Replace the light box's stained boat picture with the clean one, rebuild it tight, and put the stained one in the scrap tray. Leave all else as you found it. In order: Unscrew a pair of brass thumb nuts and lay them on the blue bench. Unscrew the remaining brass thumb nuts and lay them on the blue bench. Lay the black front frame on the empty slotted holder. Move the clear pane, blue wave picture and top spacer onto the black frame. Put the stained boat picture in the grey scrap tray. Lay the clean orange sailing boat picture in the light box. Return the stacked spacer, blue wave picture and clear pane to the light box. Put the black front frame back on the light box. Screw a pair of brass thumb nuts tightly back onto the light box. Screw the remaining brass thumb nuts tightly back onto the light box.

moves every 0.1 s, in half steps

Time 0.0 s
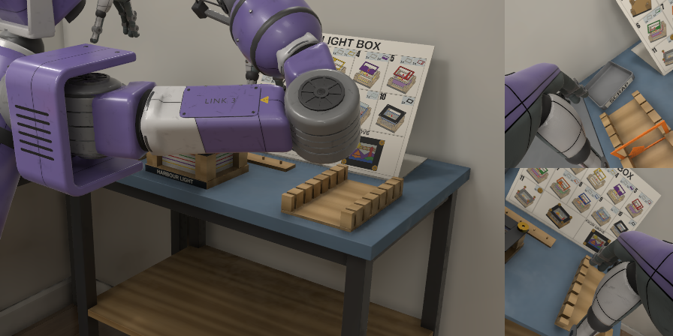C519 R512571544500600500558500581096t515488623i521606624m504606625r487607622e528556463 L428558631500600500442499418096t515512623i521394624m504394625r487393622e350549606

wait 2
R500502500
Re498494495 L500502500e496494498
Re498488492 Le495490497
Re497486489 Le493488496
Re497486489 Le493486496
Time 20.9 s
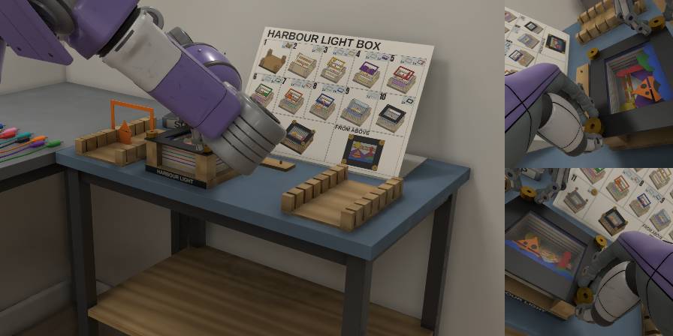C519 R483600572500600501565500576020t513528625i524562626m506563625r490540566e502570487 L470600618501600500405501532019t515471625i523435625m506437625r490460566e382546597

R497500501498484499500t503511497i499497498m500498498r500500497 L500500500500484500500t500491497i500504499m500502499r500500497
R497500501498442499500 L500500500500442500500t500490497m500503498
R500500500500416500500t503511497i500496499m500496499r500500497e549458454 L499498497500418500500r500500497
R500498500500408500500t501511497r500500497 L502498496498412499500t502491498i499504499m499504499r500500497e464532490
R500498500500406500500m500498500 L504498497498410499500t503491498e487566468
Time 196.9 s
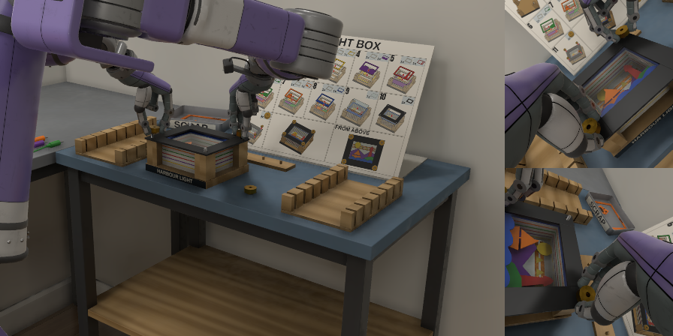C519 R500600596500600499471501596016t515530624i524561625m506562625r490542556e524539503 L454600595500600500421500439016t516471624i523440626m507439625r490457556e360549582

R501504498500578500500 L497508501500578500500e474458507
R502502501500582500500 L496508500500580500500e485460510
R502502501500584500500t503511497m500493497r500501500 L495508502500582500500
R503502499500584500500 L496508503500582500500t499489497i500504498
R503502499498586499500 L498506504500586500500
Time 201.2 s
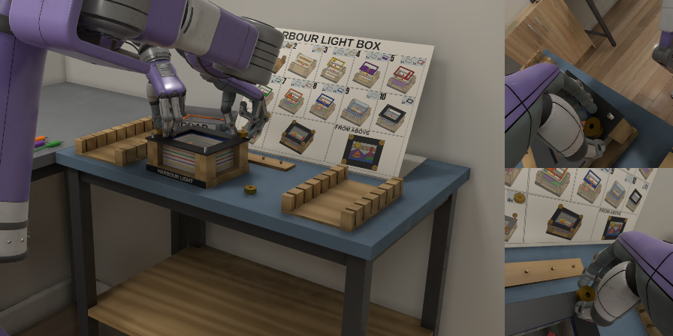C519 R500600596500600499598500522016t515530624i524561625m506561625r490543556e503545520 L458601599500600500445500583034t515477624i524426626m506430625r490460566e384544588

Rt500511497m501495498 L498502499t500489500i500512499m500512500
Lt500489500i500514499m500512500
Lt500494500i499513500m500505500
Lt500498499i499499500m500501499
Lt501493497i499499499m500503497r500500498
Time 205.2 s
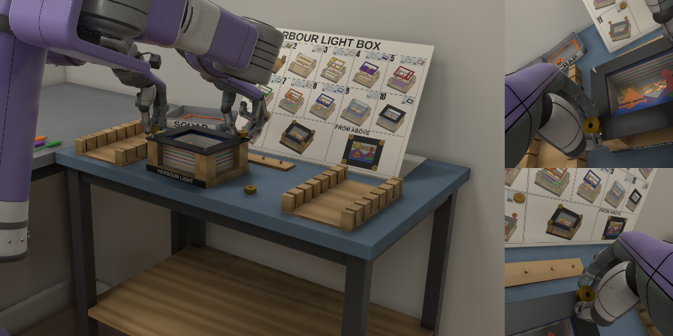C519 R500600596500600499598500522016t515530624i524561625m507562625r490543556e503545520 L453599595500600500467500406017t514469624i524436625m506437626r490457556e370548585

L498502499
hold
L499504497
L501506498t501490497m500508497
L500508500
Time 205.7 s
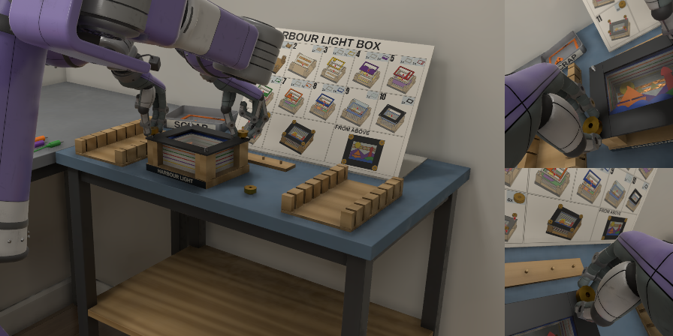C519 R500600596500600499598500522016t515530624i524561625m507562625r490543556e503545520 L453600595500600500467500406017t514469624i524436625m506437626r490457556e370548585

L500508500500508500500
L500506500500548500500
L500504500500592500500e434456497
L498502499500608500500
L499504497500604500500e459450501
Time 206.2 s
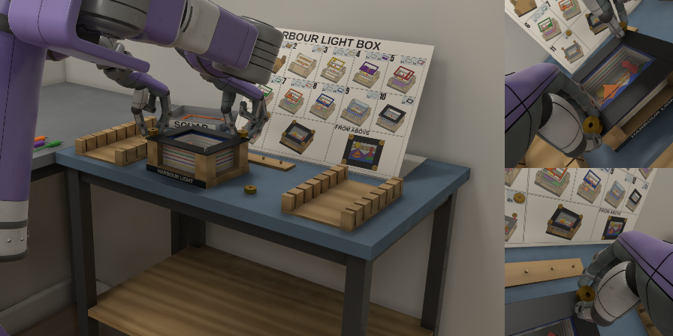C519 R500601596500600499598500522016t515530624i524561625m507562625r490543556e503545520 L453601595499600501418500443016t514469624i524436625m506438625r490457556e359541584

L500502496500594500500
L499502497498584499500
L499502497498578499500
L499502497500576500500
L499502497499578502500
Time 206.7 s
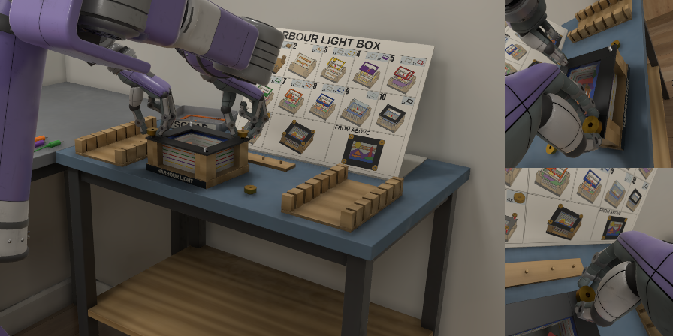C519 R500600596500600499598500522016t515530624i524561625m507562625r490543556e503545520 L453601595500600501401500514016t514469624i524436625m506438625r490457556e358534586

L501502498499582502500
L499502497499590502500e554534508
L499502497499604502500
L499502497497598501500
L499502497497558501500
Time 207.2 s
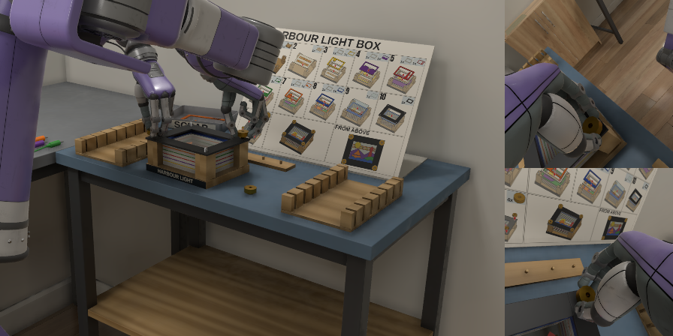C519 R500601596500600499598500522016t515530624i524561625m507562625r490543556e503545520 L453601595501600500443501582016t514469624i524437625m506439625r490457556e374540589

Rt501511497 Lt502490498m500505498
hold
L496502498
Rt501507499i499496499m500497499 Lt501493498i500502499m500503499
Rt500501500i500499500m500499500 Lt500499500i500501500m500501500
Rt500499500i500501500m500501500 Lt500501500i500499500m500499500
Rt500499500i500502500m500502500 Lt500502500i500498500m500498500
Rt500498500i500502500m500502500 Lt500502500i500497500m500498500
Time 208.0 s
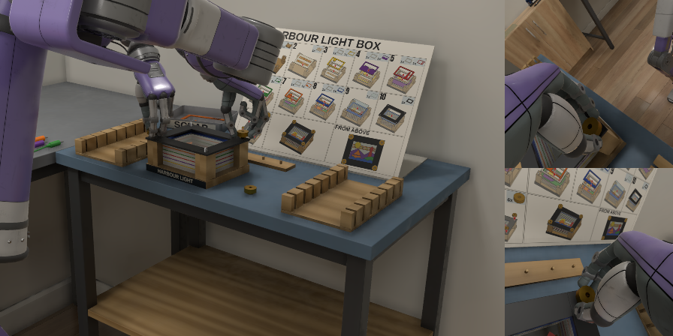C519 R500601596500600499598500522020t515528624i525562625m507563625r490543556e503545520 L453601595500600500445500584020t513472625i524436625m506437625r490457556e377540589

Rt500498500i500503500m500503500 Lt500502500i500497500m500498500
Lm500498500
hold
Ri500502500m500502500r500498504
Ri499502500r500497506 Lt501500500m500498500r500502504
R500500500500482500500t500498500i499504500m500503500r500498508 L500500500500482500500t501502500i500498500m500496500r500501505
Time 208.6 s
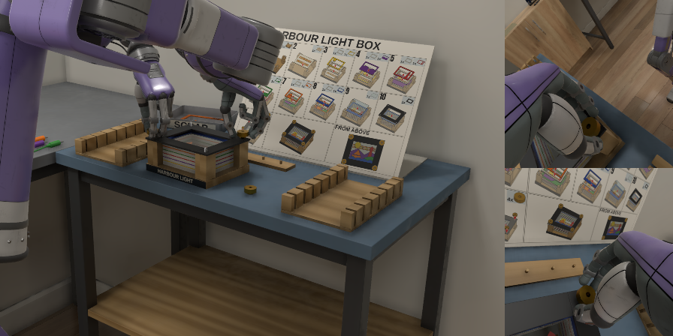C519 R500601596500600499597500523026t515526624i524567625m507567625r490540560e503545520 L453601595500600500444500583025t514474624i524433625m506434625r490458558e377540589

R500500500500436500500 L500500500502436501500r500501505
R501500498499402502500i500502500r500500504e581490441 L500500500500402500500t501502500i500498500r500501505e416484487
R499498497499402502500 L501498498499402497500r500501505
R501498498501410503500 L500498500499410497500r500501504
R500500500501416503500t500502500i500499500r500500501e547484455 L500500500501416498500t501497500i500501500m500501500
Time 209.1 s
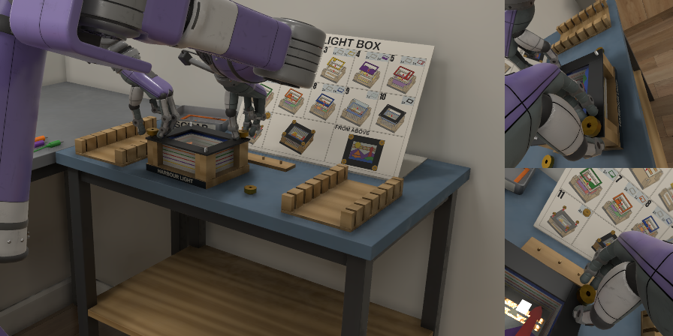C519 R500601596500600499552501585030t515525624i524569626m507569625r490540565e519544508 L453601595499600500402499518030t515475624i524431625m506431625r490459565e361537586

R500500500502418501500t500506499i500497499m500497499r500500499 L500498496499420497500t501492499i499503500m500503499r500501500e468512483
R501498498502418501500t500501500i500499500m499500500r500500501e533472472 L503498495499420497500t500498500i500501500m500501500r500500501e475542478
R499500497499420502500t500504499i500497499m500498499r500500499e524466485 L501500498498420499500t500495499i500503499m500503499r500500499e491564475
R503498499499424502500t500502501i500497501m500497501r500500501 L503498504501422498500t499498500i500504500m500503500r500500501e505570473
R502498501501426503500i500496501 L500500504500424500500t500497500m500504500e517568477
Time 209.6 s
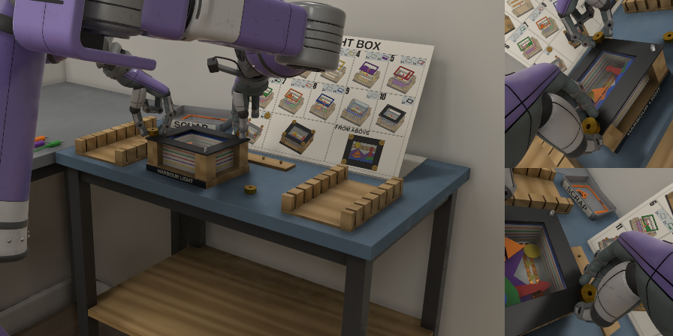C519 R500601595501600499482502598022t515529624i524566625m506567625r490540566e526537502 L453601594500600500414500449021t515470624i524435625m506434625r490460566e356547581

R502498501501432503500t500502501i500496501m500501501 L501500503500430500500t500502500m500499500
R500498500502454501500t500501499i500499499m500499499 L502500501500454500500t501499500i500499500m501500500
R500498500502484501500t500505498i499498498m500497498r500500499 L500500500502484501500t501494498i500501499m500502499r500500498
R498502499500524500500t500509497i499496498m500495498r500500497e504500493 L498500499502524501500t501488497i500504498m500505498r500500497
R500502500498558499500t500506498i499497499m500497499e506500489 L500500500500558500500m500505499r500500497
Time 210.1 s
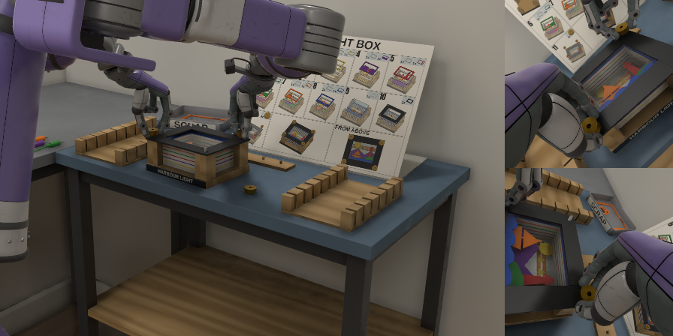C519 R500600595500600499469501595018t515532624i523563625m507566625r490540564e525538503 L453601594500600500422500437017t516468624i524437624m506435625r490460564e359553579

R500500500498574499500t501505499m500496499r500500497 L499500502500574500500t500494499i500502500m500503499r500500497
R500500500501582498500t501506499r500500497 L499500502500582500500t500493498i499502500m500503499r500500497
R500500500501588498500t502507498i500496499m499495498 L501500503500588500500t500492498i499503500m500504499r500500497
R502500501501590498500m499494498r500500497 L502500501500588500500t500491498i499504499r500500497
R502500501500592500500t501507498r500501497 L502500501500590500500r500499497
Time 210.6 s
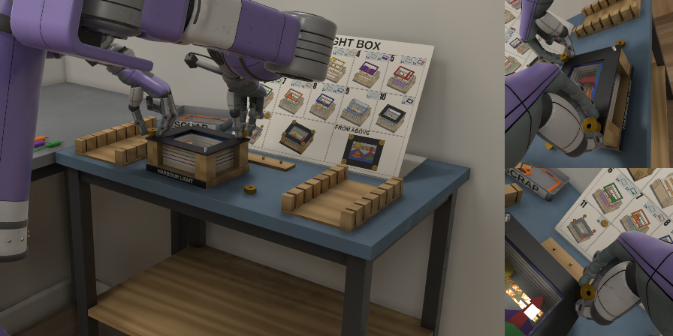C519 R500600595500600499544501590017t516532623i524563625m506565625r490540560e523541505 L453601594500600501400500508017t516469624i523437625m506436625r490460560e357545582

R502500501500594500500e452514547 L502500501500594500500t499491498
R502500501501602498500r500501497 L502502501500604500500r500499498
R503500499499614497500m500496499 L502502501500614500500r500499498
R501500498499594497500t500504499i499498500m500498500r500500499e427506556 L503500499499594502500t499496499i500501500m500502500r500500499
R501500498499552497500t500501500i500501500m500501500r500500502 L503500499499554502500t500501500i500500501m500501500r500501501
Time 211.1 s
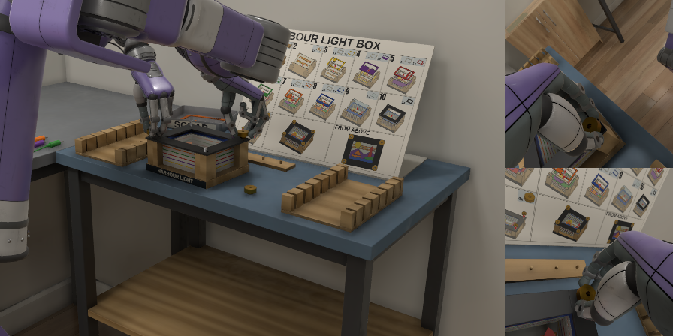C519 R500600596500600500597500526018t516531624i524563625m506565625r490541557e506544519 L453600595500600500441500581018t517469624i524437625m506436625r490458557e374547586

R501500498500488500500t500499500i500501500m500501500 L504500497500490500500i500499500m500499500
R501500498499426502500t500499500i500502500m500502500 L501502498500428500500t499501500i500498500m500498500r500500501
R502500496500396500500t500498500i500502500m500503500e581488437 L499502497500398500500t499501500m500497500
R501500498500394500500t500498500i500503500m500503500 L499500497498396499500t500503500i500496500m500496500
R498500499501402503500t499501500i500501500m500499500 L501498498498404499500t500501500i500499500m500499500
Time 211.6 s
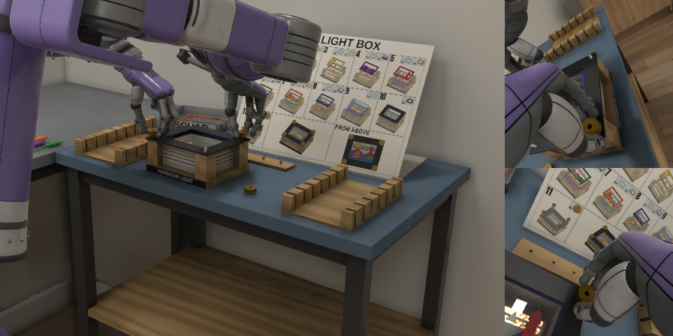C519 R500601595501600499560501580024t516528624i524566625m506568625r490541559e517542510 L453601594499600501403499526025t516473625i524434625m506432625r490459558e362546584

R498502499501400503500t500500499e550480452 L501500498498404499500e456516477
R498498499501400503500t499499500m500499500r500499503 L502498496499406497500t500500499r500501503e476552465
R498498499501404503500t499503500i500496500m500497500r500499507e528458481 L501500498499408497500t499495500i500505500m500505500r500501508e494578456
R500498500502416501500t499502501m500496501 L499500502501416498500e512576461
R502498501502424501500t499503500i499501500m500501500 L498500504500424500500t499496500m500505500
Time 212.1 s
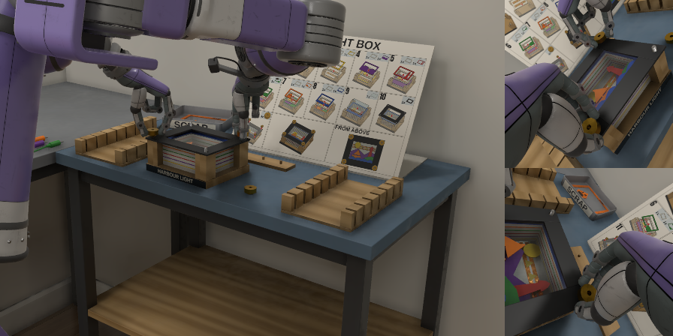C519 R500601595501600499482502598019t515530624i524564625m506565626r490540565e526535503 L453601594501600500415501448019t515471625i524437626m507435626r490460565e357558575

R500498500501434503500t500500499i499500500m500500499 L499500502500432500500t500498499i500500499m500501499
R497498501501456503500t500504498i499497499m500498498r500500499 L499500502500454500500t501494498i499502499m500503498r500500498
R499498502502482501500t501508498i499494499m500495499r500500497 L500502500500482500500t502490497i499504499m499504498r500500497
R500500500500522500500t501509498m500495499 L500502500501524503500t501493498i499503499
R498500499500556500500t500505499i500498500m500498500r500500497e507500486 L500500500501558503500r500500497
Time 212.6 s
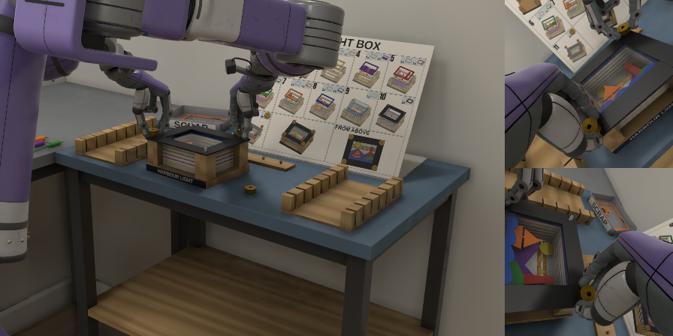C519 R500601595500600499469501595017t515532624i523563625m506565625r490540563e525536503 L453601594500600501422500437017t516469624i523438625m506436625r490460563e360563573

R498500499501572498500t500506499m500497499r500500497e503520486 L499500502500574500500i500503499r500500497
R500500500501580498500t501507498i500497499m500496498 L499502502500580500500t500492498i500504499m500504499
R502500501500590500500t502508498i499496499m500495498r500500497 L499502502500588500500t499491497i500505499r500500497
R502500501501594498500m500494498r500501497 L499500502500592500500t499490497m500504498
R502500501501602498500 L499500502500600500500r500499497
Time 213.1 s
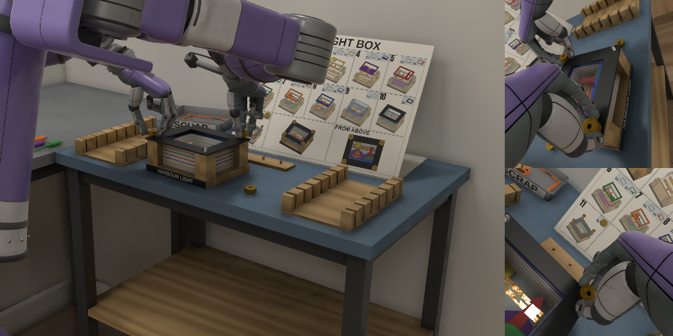C519 R500601595500600499545501589017t516532624i523563625m506565625r490541558e522542504 L453601594500600501400499510016t517469624i524438625m506437625r490460559e357554578

R502500501501604498500t500508498i499495498m500494498r500501498e445516552 L500502500500604500500
R502500501500612500500r500501498 L502502501499612502500t498491498
R503500499499612497500t500507498i500496499m500496499 L502500501499612502500t499493498i499504499m500504499r500499499
R502500496499580497500t500503499i500499500m500499500r500500501 L503500499498582499500t500497500i500501500m500501500r499500500
Rt501500500i500501501m500501500 L503500499498536499500t500500499i500499500m500499500r500500501
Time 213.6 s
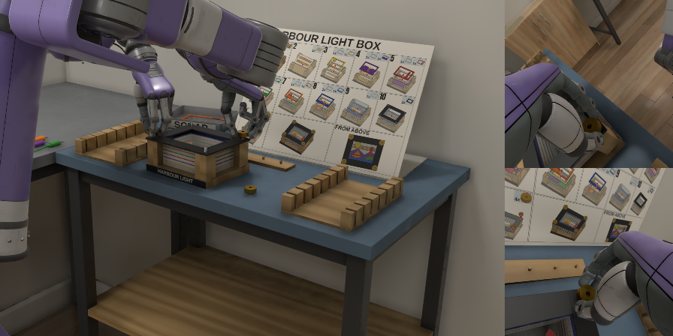C519 R500601596500600500597500525018t516531624i524563625m506565625r490542557e505546519 L453601595501600500442500581017t518469624i524437625m506437625r490459557e376553584

R501500498500468500500t500499500i500502500m500502500e530492482 L501500498500470500500t500501500i500499500r500501501
R501500498500414500500t500499500i500502500m500502500 L501502498500414500500t499501500i500498500m500498500
R499500497499386502500t499498500i500503500m500503500 L499500497500388500500t499502500i500497500m500497500
R499500497499382502500t499501500i500501500m500501500e576480434 L501498498498386499500t500500499i500499500m500499500
R498498499499390502500t499500500 L502498496499396497500e447530463
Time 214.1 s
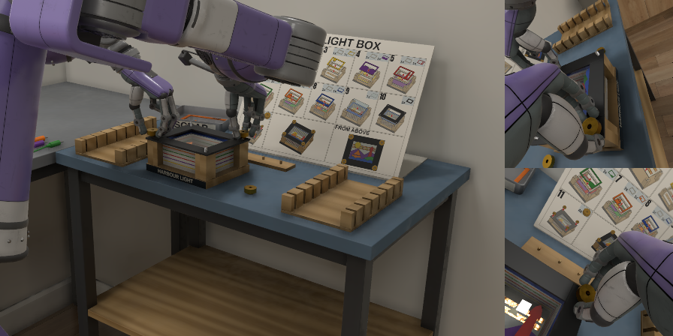C519 R500600595500600499550501587023t516529624i524566625m506568625r490542558e519543508 L453601594499600501401499515022t517472623i524435625m506434625r490459558e361553580

R498500499502396501500i500501500m500499500r500499501 L501500498499402497500e477570445
R499502497501402503500t499503500i500496500m500497500r500498508e534464475 L500500500498404499500t498499501i500503500m501502501r500501508e500580444
R501496498501412503500i500495500m500495500 L499498502500412500500i500504500m501504500
R502496501501420503500i500495500m500495500 L500502500500420500500t498498501r500500507
R499498502504428502500i499499499m500499499 L499502502500428500500t500499500i499501500m500501500
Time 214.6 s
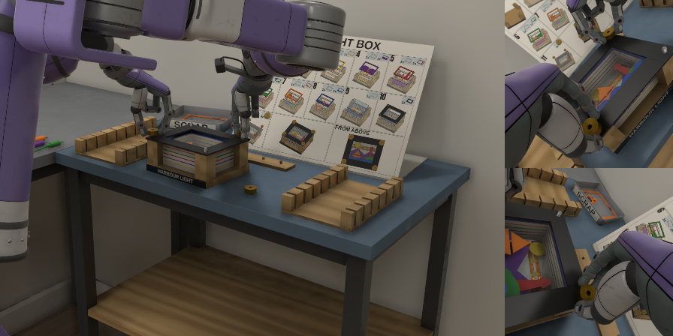C519 R500601595501600498472502596019t515531624i524564626m506565626r490540566e526536503 L453601594500600500420500440020t515471624i524438625m507436625r490460566e360568569

R497498501504448502500t500506498i499497498m500498498r500501498 L500500500500448500500t501495498i499502499m500502499r500499499
R498498499502476501500t501511497i499496498m500497498r500500497e495500504 L500500500500476500500t502490497i499504498m499504498r500500497
R498500499500516500500e505496496 L498500499502518501500t501493498i499503499m499503498
R500500500500554500500t500510497m500495498r500500497e508498489 L497500501502554501500i500504499m500504498r500500497
R500500500500572500500t500508498m500495499r500500497 L499500502500572500500m500504499r500500497
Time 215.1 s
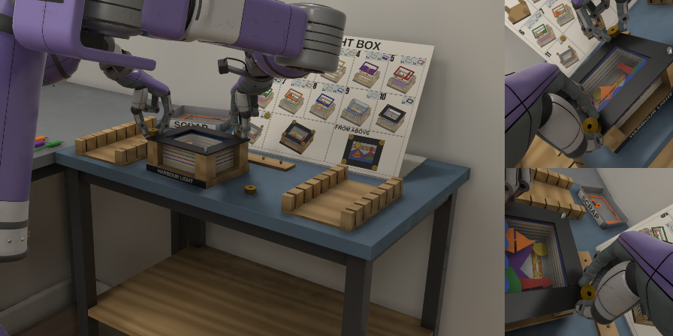C519 R500601595500600499480501598017t515532624i524563625m506566625r490540562e526537502 L453601594500600501416500446017t517469624i524438625m506436625r490460562e361569568

R500500500500580500500t501509497 L500500500500580500500t499493499i499505499m500505499
R500500500500590500500i499496499m500494498r500500497 L500500500500590500500t499492498i499505499r500500497
R500500500500596500500 L499500502499596502500t499491498
R502500501501600498500r500501497 L499502502499600502500r500499497
R502500501501610498500e443518556 L499502502500610500500
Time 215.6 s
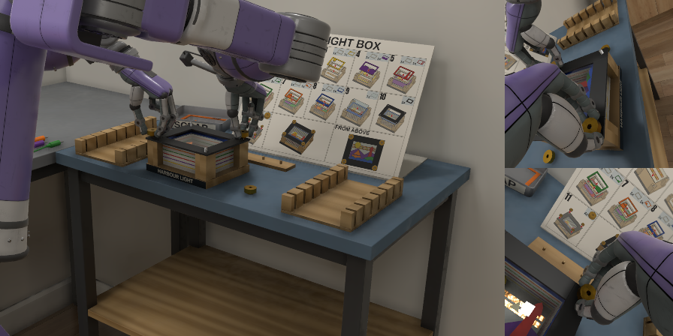C519 R500601595500600500560500580017t516532624i524563625m506565625r490541558e520541507 L453601594499600501404499528017t516469624i524438625m506437625r490459558e362560576

R502498501499614497500 L499502502500614500500m500505498r500499498
R502498501498614499500t500507498i499496499m500495498r500501499 L502502501500614500500t499493498i499504499m500504499
R501500498498582499500t500503500i500499500m500499500r500501500 L502500501498584499500t500498499i500502499m500502499r500500501
R502498496499540497500t500501500i500501500m500501500r500500501 L503500499498542499500t500501500i500499500m500499500
R500498496501512498500t500499500i500502500m500502500r500499501 L501500498500514500500i500499500m500498500
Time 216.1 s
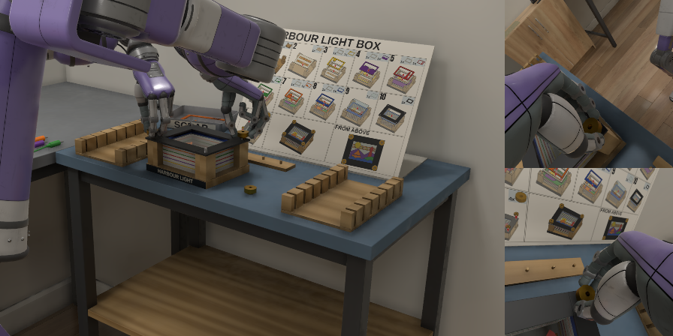C519 R500600595500600500598500522020t516530624i524564625m507566625r490542557e504544520 L453601594501600500444500583019t517471624i524438625m506436625r490459558e378557582

Ri500503500m500503500 Lt499501500i500498500m500497500
R500500500500500500500t500499499 Lt499502500i500497500m500497500
Rm499500500
Rm500499500
R500500500500494500500t500498500i500501500m500501500e507492499 L500500500500496500500t499502500i500498500m500498500
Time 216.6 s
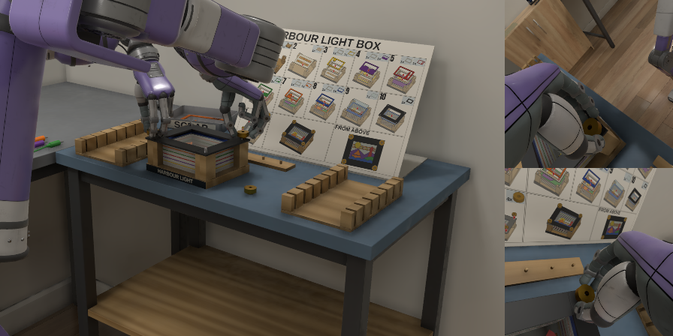C519 R500600595500600500598500522023t516529623i524567625m506567625r490541558e504544520 L453601594500600500444500583024t517473624i524434625m506433625r490459558e379557582

R502500501500456500500e542490477 L500500500500456500500t500502500
R502500501499410502500t499497501i500502500r500499503 L500502500500410500500i500498500
R501500498499386502500t499497501r500499505e586486432 L498500499500386500500t499501500i500498500m500499500r500501503
R499500497499382502500t499499500i500499500m500499500r500500508 L499498497498384499500t499500500i499500500m500501500r500501508
R499500497499386502500t500503500m500498500r500500505 L501498498499390497500t499497500i499502500r500501507e446534456
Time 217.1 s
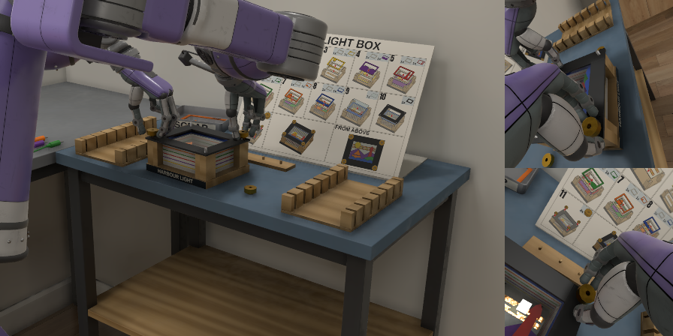C519 R500601595500600498548501588027t515526624i524568625m506568625r490540564e520541508 L453601594499600500401499514027t516474624i524432625m506432625r490460563e362559577

R500500500501396503500t500501500i500500501m500499500r500500503e544472460 L501498498499398497500t499500500i500501500m500501500
R500500500501404503500t500503500i499500500m500499500e530460477 L500500500499404497500t500496500i500504500m500505500e492544460
R502498501501416503500t499500500i500499500m500499500 L500498500501416498500i500504500
R502498501501424503500t500504500i500494500m500495500 L500500500501424498500i500505500m500505500
R502498501502432501500t500504500i500495500 L500500500500432500500t500497500i500501500m501500500
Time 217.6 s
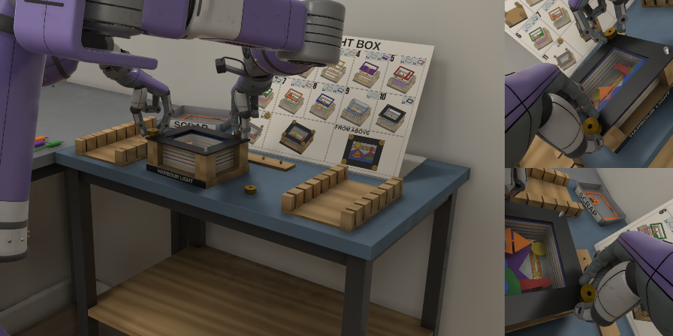C519 R500601595501600498472502596021t515530624i524565626m506566626r490540566e526535503 L453601594501600500420501439020t515471624i524437626m506436626r490460566e361570567

R499498502504452502500t501500500i500499500m500499500e494506508 L500500500500450500500i500501499m500501499
R497500501502476501500t500503499i500499499m500499499 L500500500500476500500t500494498i500502499m500504498r500500498
R500500500500516500500t500508497i499498498m500498498r500500497 L500500500502516501500t501492498i499504499m499506498r500500497
R500500500498550499500t500505499i500499499m500498499e508500489 L500500500501550503500t501495498i499503499m500505498
R498500499500566500500i500499500m500497499r500500497e503520486 L500500500499568502500t501494498i499503499r500500497
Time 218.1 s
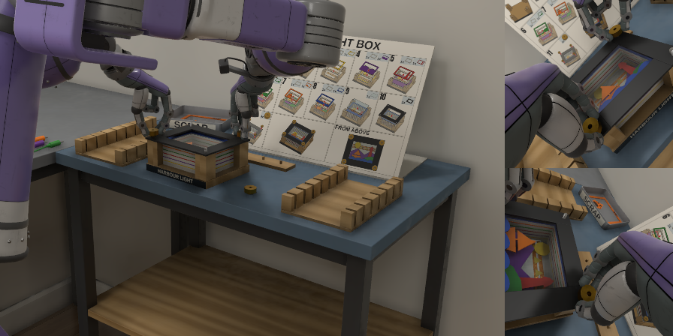C519 R500601595500600499478501598018t515531624i524563624m506565625r490540563e526535503 L453601594499600501417500444017t516469624i523437625m506436625r490460563e362571567

R500500500500576500500t501504499i500498500r500500497 L500502500500578500500t499493498i500504499m500505498r500500497
R502500501500586500500t501506499i499497500m500495499 L500500500500586500500t499491498
R500500500501592498500t501507498i499496499r500500497 L500500500500592500500i500504499r500500497
R502500501501602498500t501508498m499494498r500501497 L499500502498600499500e531478532
R502500501501612498500t501508498i499495499 L499502502500610500500r500499497
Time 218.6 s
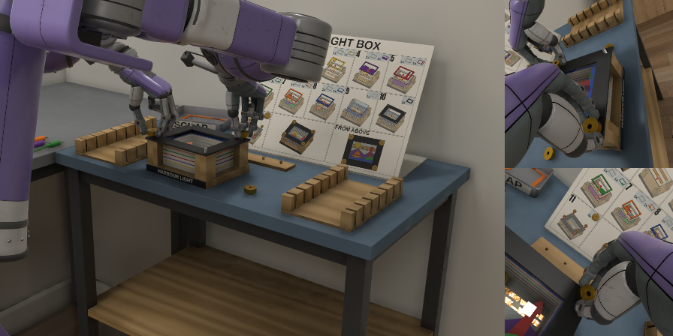C519 R500601595499600499558501581017t516532624i523563625m506565625r490540559e521541506 L453601594500600500403500525017t516469624i524438625m506437625r490460559e361562575

R502500501501620498500r500501498 L500502500500618500500i499504499
R503500499499616497500t500507498i500496499m500495498e413512569 L500500500499616502500t499493498
R501500498499586497500t500503499i500499499m500498499 L503500499499586502500t500497500i500501500m500502500r500500501
R502498496499540497500t500501500i500501500m500501500r500500501 L503500499500540500500t500501500i500499500m500499500r500501501
R502498496500476500500t500500499i500502500 L501500498502476501500i500499500
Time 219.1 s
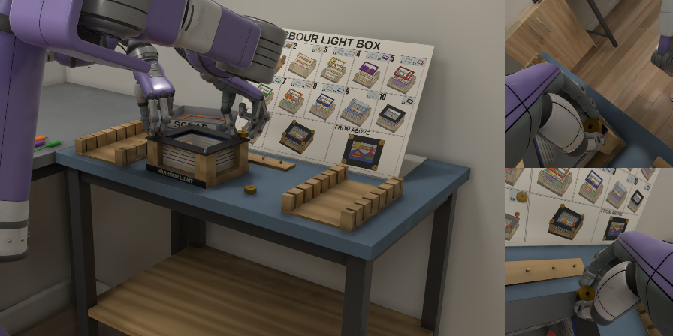C519 R500600596500600500597500525019t516530624i524564625m506565625r490541558e504545520 L453600595501600500441500581019t517471624i524437625m506436625r490459558e379558581

R501500498500416500500t500499500i500502500m500502500e569490451 L499502497501418503500t499501500i500498500m500497500
R501500498500386500500t499498500i500502500m500503500 L498502499500388500500t499502500i500497500m500497500
R499500497499380502500t499500500i500501500m500502500 L500500500499382497500t500500499i500499500m500499500
R498500499499386502500t499500500i500501500e562480442 L501498498499390497500t500500499e444528461
R500498500501392503500 L501498498499396497500t500501500i500499500r500500503e469542456
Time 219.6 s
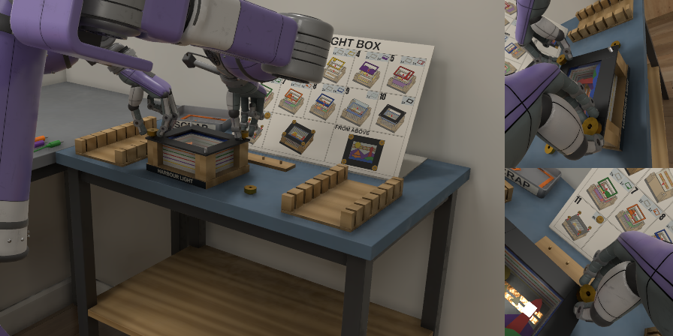C519 R500601595501600498533501594023t516529624i524566625m506568625r490541558e521541506 L453601594500600500400500497022t516471623i524435625m506434625r490460558e361562574

R499498497501400503500t499503500i500497500m500497500r500499508e534460475 L501500498501404498500t499498501i500503501m500503501r500500508
R500498500501412503500t499504500i500496500m500496500 L500498500501416498500i500504500m500504500
R502496501502422501500i500501500m500496500 L499500502500422500500t499496500i500504500m500504500
R500498500501430503500i499500500m500500499r500500501 L499502502500430500500t500498499i500502499m500501499
R500498500503448504500t500506498i499498499m500498499r500500498e495502509 L500500500500448500500t501494498i499503499m500502499r500500499
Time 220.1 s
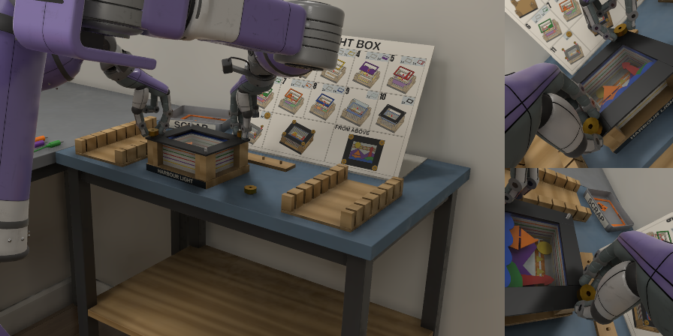C519 R500601595500600498463502593020t516531625i523565625m506566625r490540566e525536503 L453601594500600500427500432019t515470624i524437625m506435625r490460566e363573565

R499498502504472502500t500510497i499495499m500496498r500500497 L500500500500472500500t501491497i499504498m500504498r500500497
R499498502501512498500t500508497i500496499m500497499r500500497e505500496 L500500500500514500500t501494498i499503499
R499498502500548500500t499508497m500497499r500500497e507504488 L500500500502550501500t501494499i499503499r500500497
R499500502500568500500t499507498i500498499r500500497 L499500502502568501500r500500497
R500500500500578500500t501508498r500500497 L500500500499578502500t500492499i499505499m500505499
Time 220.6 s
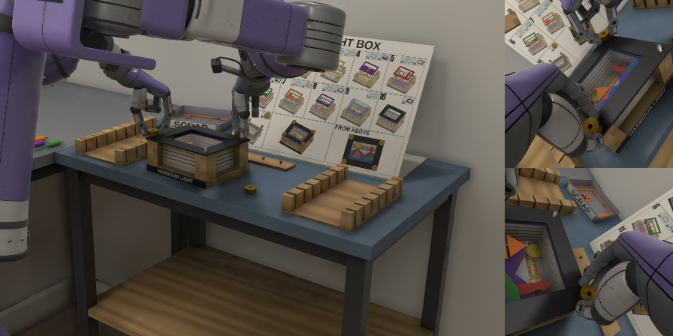C519 R500601595500600499491501600017t515532624i524563625m506565625r490540561e526537502 L453601594500600501410500456017t517469624i523437625m506436625r490460561e360570567

R500498500501586498500t501509498m500496499r500500497 L500500500499586502500t499491498r500500497e490464531
R502498501501594498500i499496499m500495498r500501497 L500500500500592500500t499491497m500505498r500499497
R501498503501606498500m500494498 L499502502500606500500t499490497
R502498501501614498500i499495499r500501498e440520557 L499502502500614500500r500499498
R502500501501620498500i499496500m500495499r500501498 L500502500500618500500r500499498
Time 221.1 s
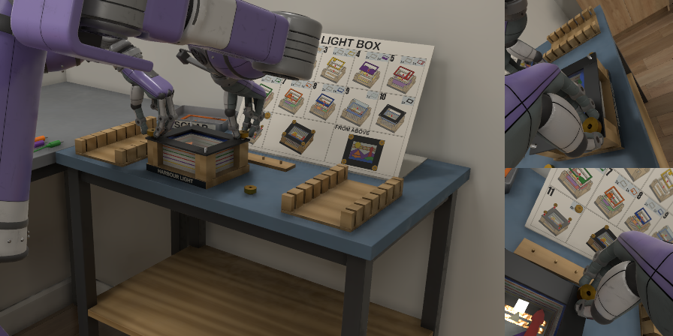C519 R500601595500600500575500567017t516532624i523563625m506565625r490541557e518541510 L453601594500600501411499546017t516469624i523438625m506437625r490459558e365561576

R503498499501618498500t500507498i500497499m500496499r500501499 L500502500499618502500t499493498i500504499m500504499
R501498498498584499500t500503499i500499499m500499499e433504550 L500500500499584502500t500497500i500502500m500502500r500500501
R502500496498536499500t500501500i500500499m500500499r500499501 Lt500501500i500499500m500499500
R501498498501468498500t501500500i500501500m500501500 L501500498500468500500t500501500i500498500
R501500498500412500500t500500499i500502500m500502500 L501502498500414500500t500502500i500498500m500498500
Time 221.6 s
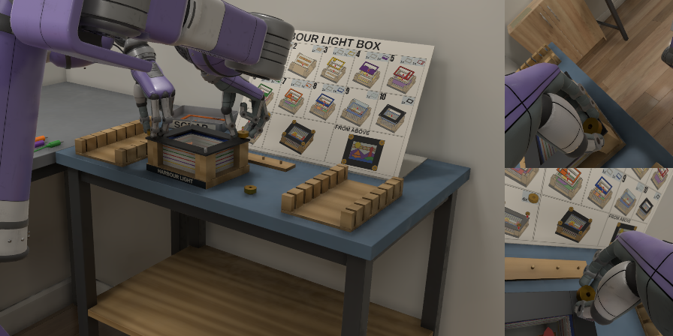C519 R500601596500600500591500542020t516530624i524564625m507566625r490541557e507543518 L453601594500600500428500569020t516471624i524436625m507435625r490458558e376559580

R501500498500384500500t500499499i500503500m500503500e586482432 L500500500500386500500t500502500i500497500m500497500
R501500498499378502500i500502500m500502500 L500498500500380500500t500501500i500499500m500499500e420518462
R499500497499384502500t499500500m500499500 L501498498499388497500i500499500m500499500
R499500497501394503500t499501500i500499500e545476458 L501500498500398496500i500498500r500501503
R498500499501404503500t499498501i500498501m500497501r500499509e530462477 L500498500502408496500t499496500i500504500m500504500r500501508
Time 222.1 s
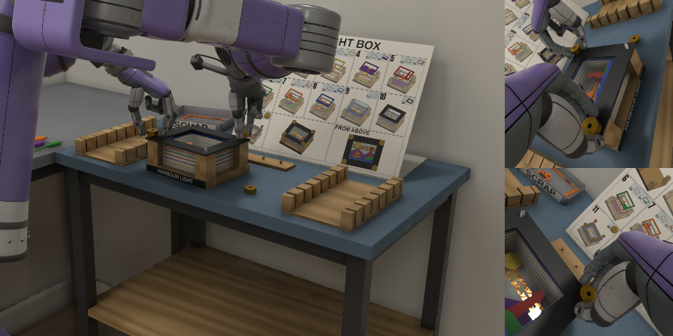C519 R500601595500600498514502599022t515529624i524566625m507566625r490541557e524538504 L453601594500600500403500477024t516472624i524434626m507433625r490459560e359564572

R500498500501416503500m500496501 L502498501501418498500m500505500
R500496500502424501500i500497500m500501500 L502498501498424499500t499498500i500503500m500502500
R500500500502430501500t500502500i500500499m500499499 L500500500498430499500t500496499i500501499m500500499r500500501
R500500500502450501500t500507498i500499499m500497498r500501499 L500500500500450500500t502491497i499502498m500502498r500500497
R499498502502476501500t501512497i499496499m499494498r500500497 L500500500502476501500t502489497i499503499m499505498
